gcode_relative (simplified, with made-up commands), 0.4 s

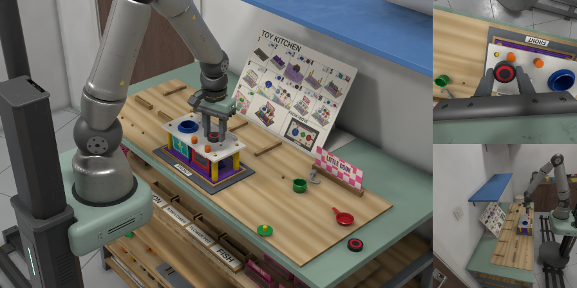R 389 -12 161, 0 0 -100, -30 95 0, 39. Base. Camera -540 -1154 1094, 53 65 -55, 77 -64 0

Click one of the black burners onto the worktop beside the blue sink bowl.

G91 G1 X24.3 Y60.1 Z-9.5 A-0.1 B0.0 C-14.9 S28.6
